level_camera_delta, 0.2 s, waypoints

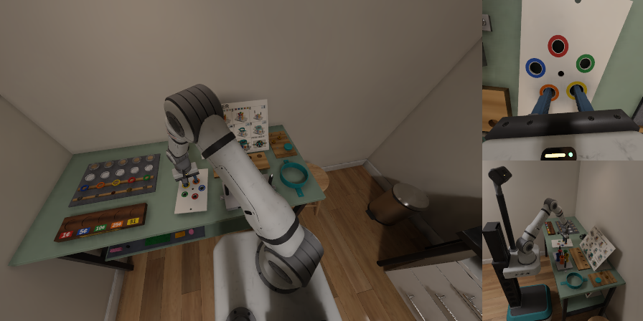R -261 717 442, 1 100 0, -91 0 -40, 44. Base. Camera 748, 0 77 64, 100 0 0

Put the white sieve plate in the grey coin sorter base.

R500503500 B500500500
